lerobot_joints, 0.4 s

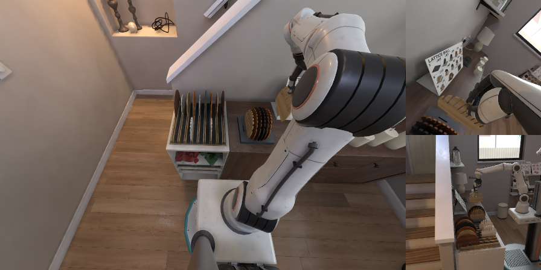R joints 17 12 91 -60 83 61, 577 -277 366, 0 3 -100, -1 -100 -3, 0, tips 21 56 177, 33 78 178, 9 77 178, -15 61 80, -31 59 72. Torso joints 578. Base. Camera 11 158 811, 54 2 -84, 3 -100 0
{"j1.pos": 16.8, "j2.pos": 11.8, "j3.pos": 91.4, "j4.pos": -60.2, "j5.pos": 83.1, "j6.pos": 60.6, "grip.pos": 0, "thumb_x.pos": 21.2, "thumb_y.pos": 56.2, "thumb_z.pos": 176.6, "index_x.pos": 33.3, "index_y.pos": 78.0, "index_z.pos": 177.8, "middle_x.pos": 9.0, "middle_y.pos": 76.9, "middle_z.pos": 177.8, "ring_x.pos": -14.6, "ring_y.pos": 61.2, "ring_z.pos": 79.5, "little_x.pos": -31.2, "little_y.pos": 59.5, "little_z.pos": 72.2, "t1.pos": 578.0, "forward.pos": 0.0, "left.pos": 0.0, "turn_left.pos": 0.0}

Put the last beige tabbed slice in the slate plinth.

{"j1.pos": 16.8, "j2.pos": 12.7, "j3.pos": 95.1, "j4.pos": -58.4, "j5.pos": 76.7, "j6.pos": 63.6, "grip.pos": 0, "thumb_x.pos": 22.3, "thumb_y.pos": 70.0, "thumb_z.pos": 172.2, "index_x.pos": 32.7, "index_y.pos": 71.0, "index_z.pos": 175.1, "middle_x.pos": 7.9, "middle_y.pos": 70.6, "middle_z.pos": 175.2, "ring_x.pos": -14.9, "ring_y.pos": 61.7, "ring_z.pos": 79.1, "little_x.pos": -30.5, "little_y.pos": 59.4, "little_z.pos": 72.2, "t1.pos": 578.0, "forward.pos": 0.0, "left.pos": 0.0, "turn_left.pos": 0.0}
